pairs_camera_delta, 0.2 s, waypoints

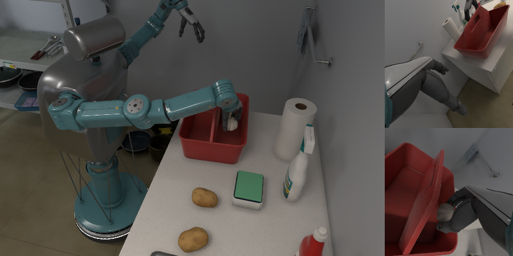R 143 -19 1092, -1 77 64, 56 -52 64, 50, tips 15 12 125, 21 78 125, 4 78 125. L -10 -446 1416, -1 77 64, -83 -36 42, 96, tips 15 12 123, 21 -106 124, 4 -106 125. Camera 840, 1 -77 -64

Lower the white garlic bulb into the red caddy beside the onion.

R: position x=+0 y=+12 z=+10 grip=-15 thumb thumb_x=+0 thumb_y=+17 thumb_z=-2 index index_x=-1 index_y=-10 index_z=-1 middle middle_x=+0 middle_y=-7 middle_z=-1 | L: position x=+0 y=+0 z=+0
